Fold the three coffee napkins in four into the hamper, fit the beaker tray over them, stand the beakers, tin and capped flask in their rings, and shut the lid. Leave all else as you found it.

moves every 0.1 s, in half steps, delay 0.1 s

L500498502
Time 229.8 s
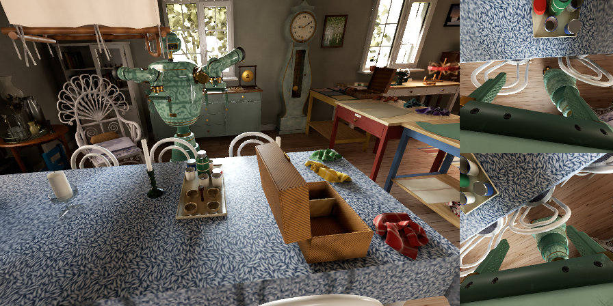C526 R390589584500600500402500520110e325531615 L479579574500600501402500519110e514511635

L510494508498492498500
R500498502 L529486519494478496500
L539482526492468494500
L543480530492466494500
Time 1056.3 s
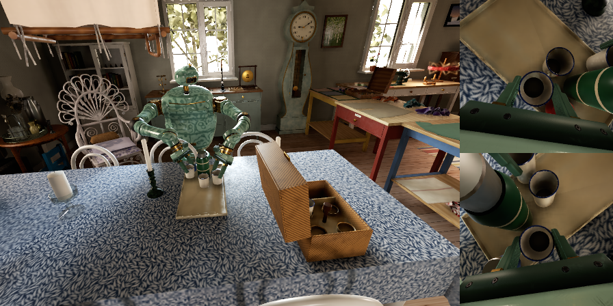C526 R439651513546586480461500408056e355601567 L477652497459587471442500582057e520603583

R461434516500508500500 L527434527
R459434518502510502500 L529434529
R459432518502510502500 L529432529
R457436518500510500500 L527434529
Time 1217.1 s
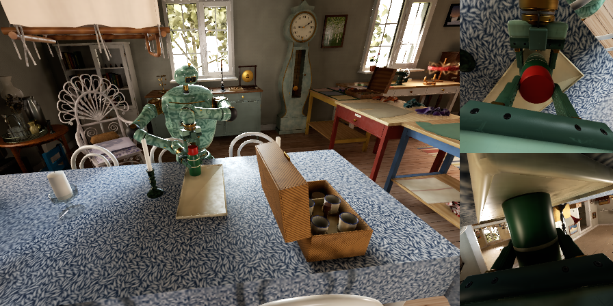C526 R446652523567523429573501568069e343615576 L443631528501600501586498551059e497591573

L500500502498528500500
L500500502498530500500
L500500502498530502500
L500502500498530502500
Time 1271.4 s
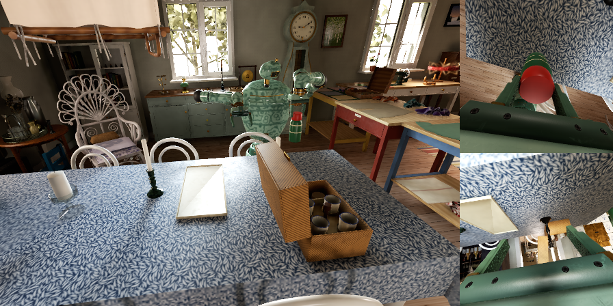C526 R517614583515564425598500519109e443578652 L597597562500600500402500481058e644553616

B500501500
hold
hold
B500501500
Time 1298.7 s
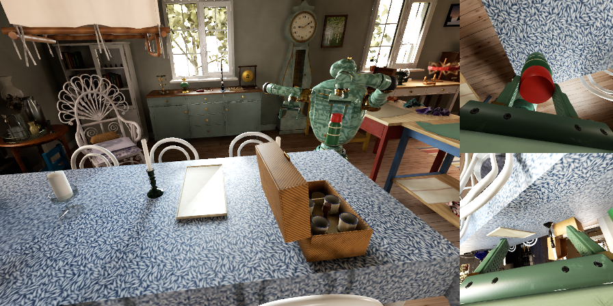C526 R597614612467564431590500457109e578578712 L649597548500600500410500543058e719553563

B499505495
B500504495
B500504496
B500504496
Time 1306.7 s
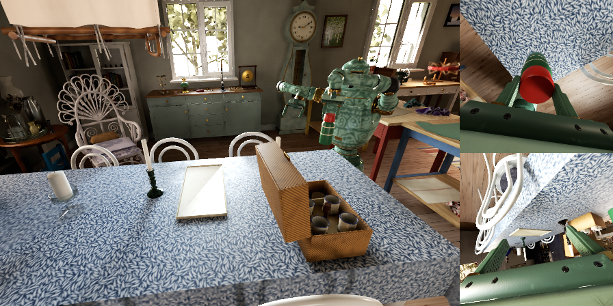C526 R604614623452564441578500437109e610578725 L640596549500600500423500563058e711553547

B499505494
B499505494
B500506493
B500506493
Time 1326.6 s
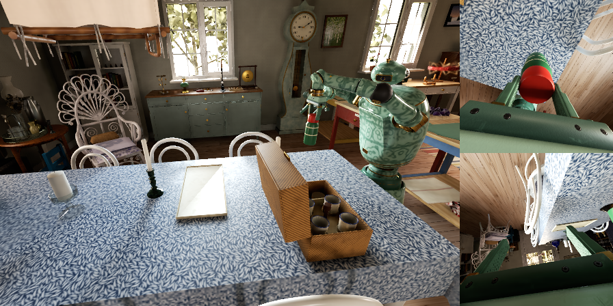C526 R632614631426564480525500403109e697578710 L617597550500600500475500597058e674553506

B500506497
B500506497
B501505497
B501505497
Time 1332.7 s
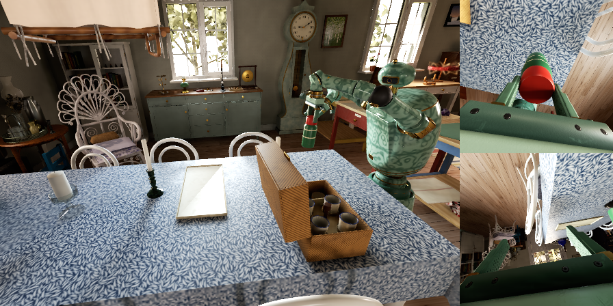C526 R635614619424564488515500401109e707578691 L611596540500600500485500599058e663553491

B500502499
hold
hold
B500501499
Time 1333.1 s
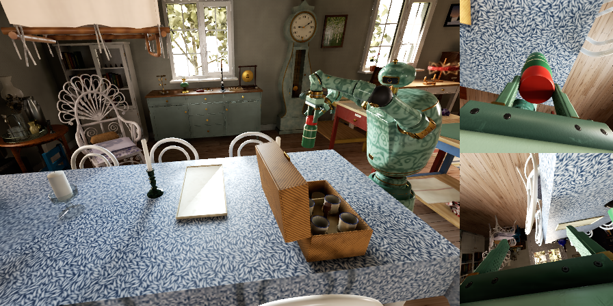C526 R635614619424564488515500401109e707578690 L611596540500600500485500599058e663553490

hold
hold
hold
B500501500
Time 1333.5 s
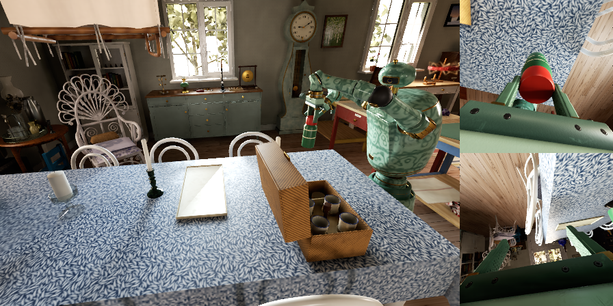C526 R635614618424564488515500401109e708578690 L611596540500600500485500599058e663553490

hold
B500502499
hold
B501502498
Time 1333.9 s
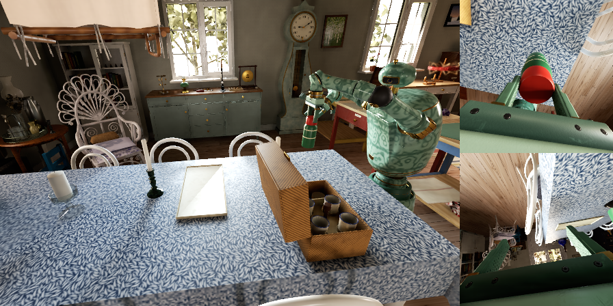C526 R635614618424564489515500401109e708578690 L611596539500600500486500599058e663553490

B501503498
B500504498
B500503498
B500503498
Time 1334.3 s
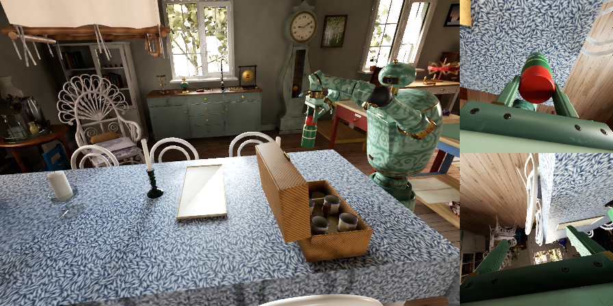C526 R635614617424564489514500401109e708578689 L610597539500600500486500599058e662553489

B500504498
B500505498
B501505497
B501505497
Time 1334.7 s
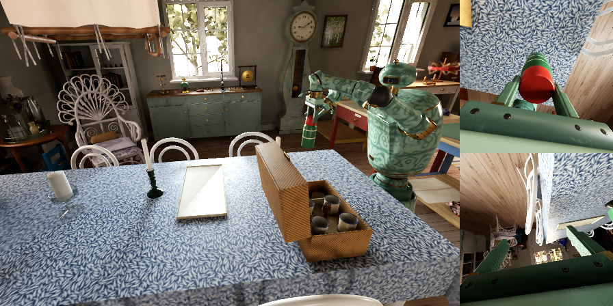C526 R635614617424564489514500401109e709578688 L610596538500600500487500599058e662553488

B500505497
B500505497
B500505497
B500505497
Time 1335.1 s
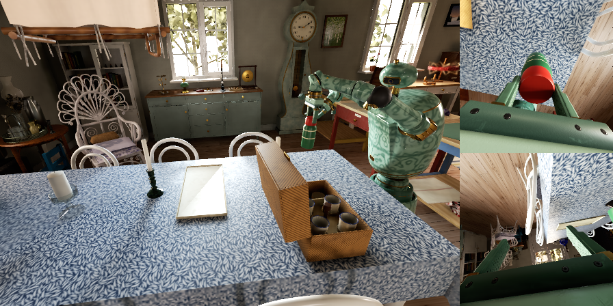C526 R635614616424564490513500401109e709578686 L610596538500600500488500599058e660553487

B500505497
B501505497
B501506497
B500506497
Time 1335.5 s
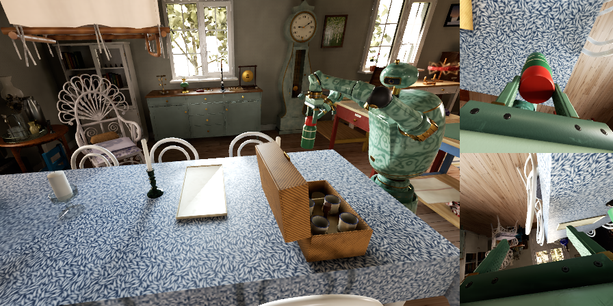C526 R636614615424564491512500401109e710578684 L609596537500600500489500599058e659553486

B500505497
B500505497
B501505497
B501505497
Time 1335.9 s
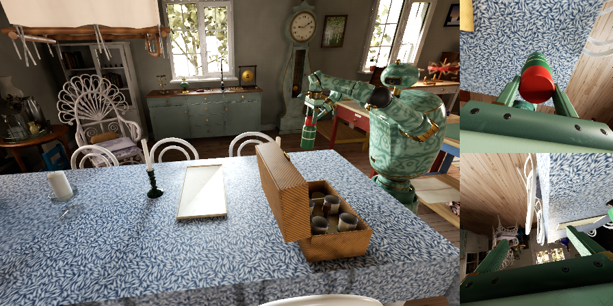C526 R636614614424564492511500401109e711578682 L608596536500600500490500599058e658553484

B500505497
B500505497
B500505497
B500505497
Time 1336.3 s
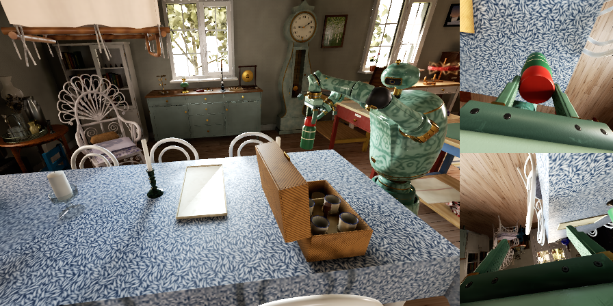C526 R636614613424564492510500401109e712578681 L608596535500600500490500600058e657553483

B500505498
B501504498
B501504498
B500504498
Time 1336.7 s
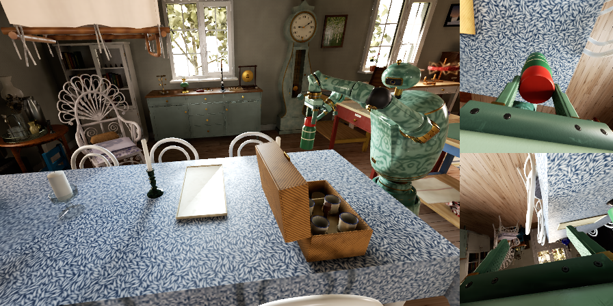C526 R636614612424564493509500400109e712578679 L607596534500600500491500600058e656553482

B500503498
B500502498
B500502498
B500503499
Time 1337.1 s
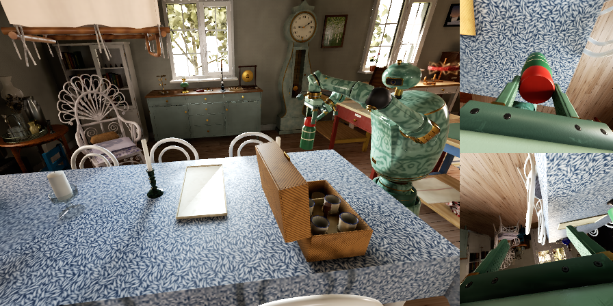C526 R636614611424564493509500400109e713578678 L607596534500600500492500600058e656553482

hold
B500501499
hold
B500501499
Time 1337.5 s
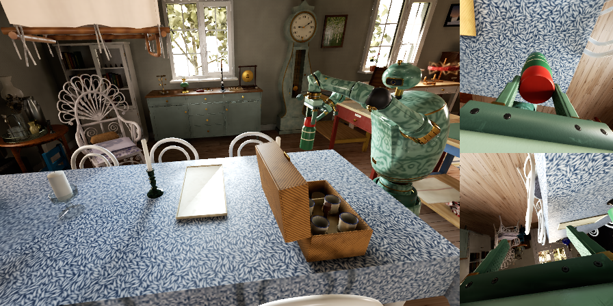C526 R636614611424564494508500400109e713578678 L607596534500600500492500600058e655553481

hold
hold
hold
B500501500
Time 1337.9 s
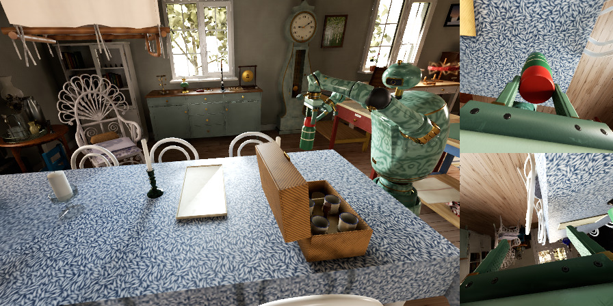C526 R636614611424564494508500400109e713578677 L607596534500600500492500600058e655553481

B500502499
hold
B500502499
B501502499
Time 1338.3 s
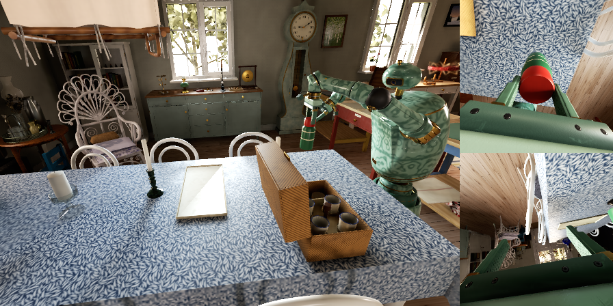C526 R636614610424564494508500400109e713578677 L607596533500600500492500600058e655553480

B501503498
B500503498
B500504498
B500504498
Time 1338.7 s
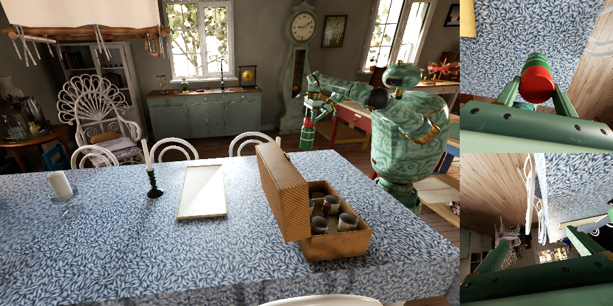C526 R636614610424564494508500400109e714578676 L606597533500600500493500600058e654553480

B500504497
B500504497
B500504498
B501505498
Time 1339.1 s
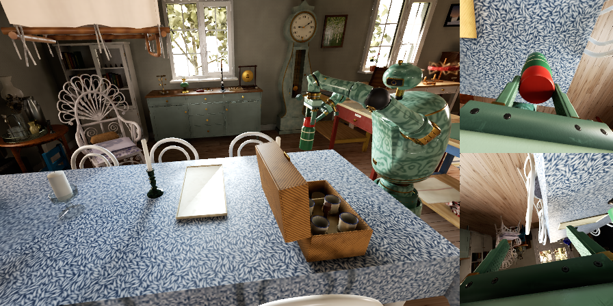C526 R636614609424564495507500400109e714578675 L606596533500600500494500600058e654553479

B501505497
B500505497
B500505497
B500506497
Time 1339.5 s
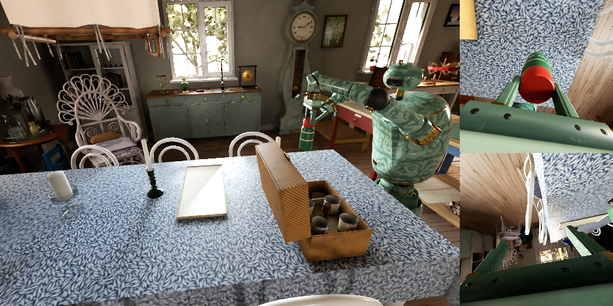C526 R636614608424564495506500400109e715578673 L605597532500600500494500600058e652553478

B500506497
B501505497
B501505497
B500506497
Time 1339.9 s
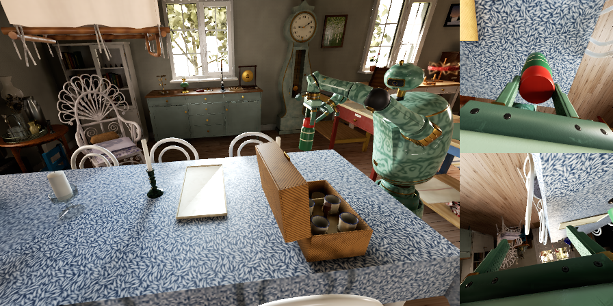C526 R636614607424564496505500400109e715578671 L604596531500600500495500600058e651553476

B500506497
B500505497
B500505497
B501505497
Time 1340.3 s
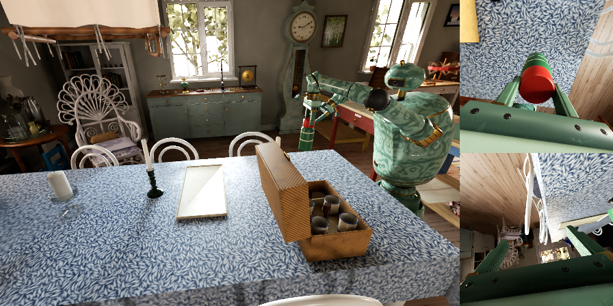C526 R636614606423564497504500400109e716578669 L604596530500600500496500600058e650553475

B501505497
B500505497
B500505497
B500504497
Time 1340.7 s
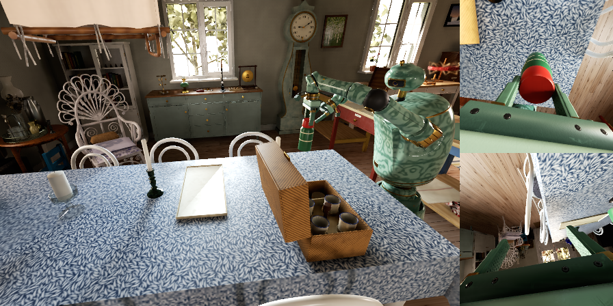C526 R636614605423564497503500400109e717578667 L603597529500600500497500600058e649553474

B500504498
B500504498
B501504498
B501503498
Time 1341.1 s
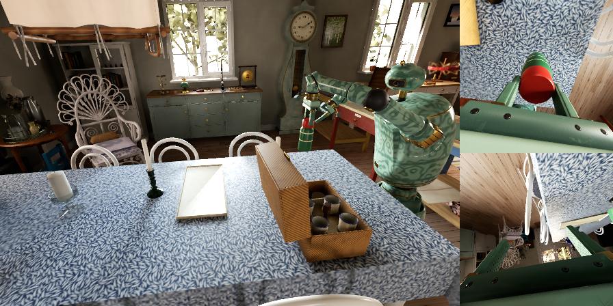C526 R636614604423564498503500400109e717578666 L603596529500600500498500600058e648553473

B500503498
hold
B500502499
hold
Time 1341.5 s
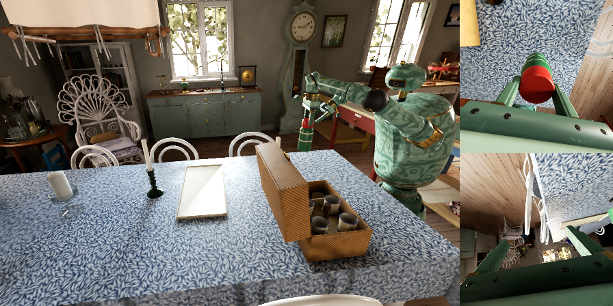C526 R636614603423564498502500400109e717578665 L602596528500600500498500600058e647553473

B500502499
hold
hold
hold
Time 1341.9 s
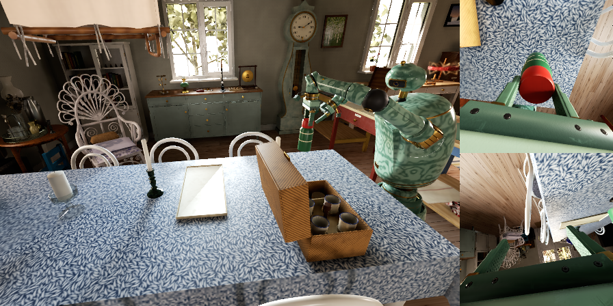C526 R636614603423564498502500400109e717578665 L602596528500600500498500600058e647553472

hold
B500501499
hold
hold
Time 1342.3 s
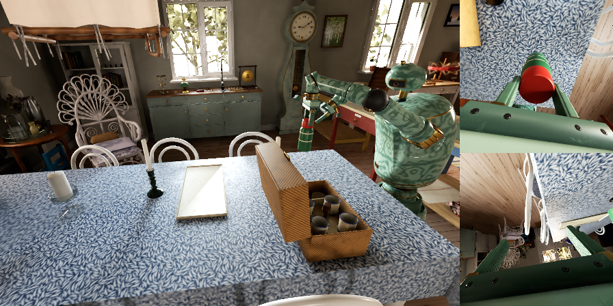C526 R636614603423564498502500400109e718578664 L602596528500600500499500600058e647553472

B500502499
hold
B501503498
B501503498
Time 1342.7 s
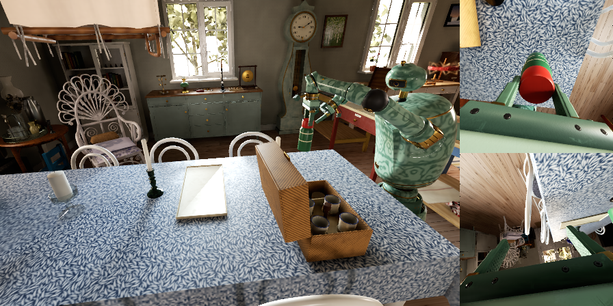C526 R636614603423564499502500400109e718578664 L602596528500600500499500600058e646553472

B500503498
B500503498
B500504498
B500504498
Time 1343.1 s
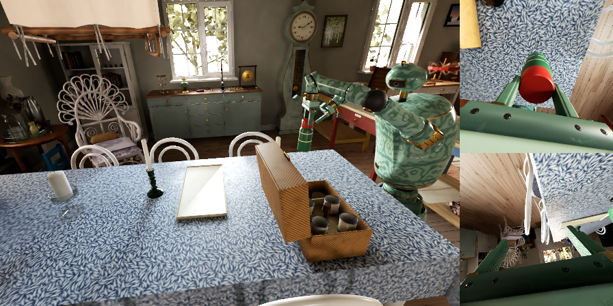C526 R636614602423564499501500400109e718578663 L601596528500600500499500600058e646553471

B500504498
B500505497
B501505497
B501505497
